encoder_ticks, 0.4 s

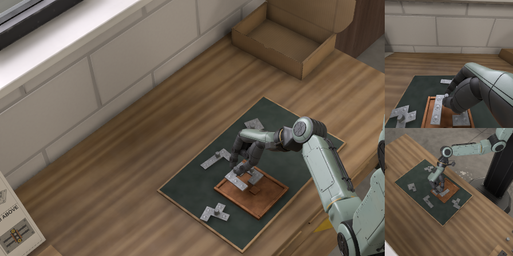R joints 33 6 88 40 -66 -12, 597 -128 73, 16 52 -84, 96 -28 0, 1, tips 19 42 148, 21 69 151, 8 54 76, -14 52 67. Torso joints 794. Base. Camera -140 700 1479, 49 -45 -74, -71 -70 -5
2418,2120,3044,2503,1300,1908,1,19,42,148,21,69,151,8,54,76,-14,52,67,794,0,0,2048

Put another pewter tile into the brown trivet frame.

2412,2159,2975,2554,1249,1810,0,23,57,143,24,53,145,8,54,76,-14,52,67,794,0,0,2048
